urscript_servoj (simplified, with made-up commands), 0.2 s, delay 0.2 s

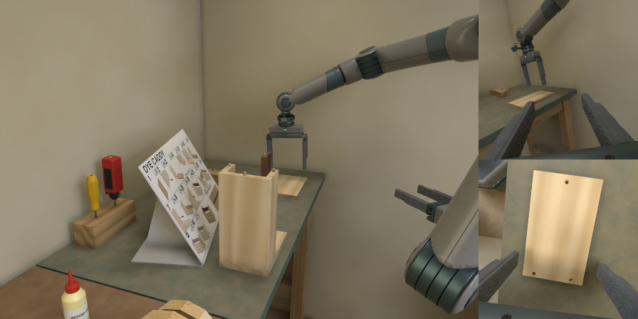R joints 75 44 -105 60 95 -67 -75, 669 -465 80, -8 0 -100, 100 1 -8, 128. L joints 22 12 -119 110 -77 -71 -89, 235 -185 136, 67 -74 -1, -74 -67 0, 76. Torso joints 865. Base. Camera 352 908 538, 34 -89 -30, -93 -36 0
right: servoj([1.3171, 0.7732, -1.8250, 1.0460, 1.6500, -1.1776, -1.3058])
right: rq_move(1)
left: servoj([0.3862, 0.2165, -2.0840, 1.9202, -1.3401, -1.2473, -1.5447])
left: rq_move(104)
set_torso([0.865])
set_base([0.000, 0.000, 0.0000])

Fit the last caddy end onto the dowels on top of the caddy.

right: servoj([1.2564, 0.7448, -1.8142, 0.9966, 1.6417, -1.1330, -1.3209])
right: rq_move(0)
set_base([0.000, 0.000, -0.0001])
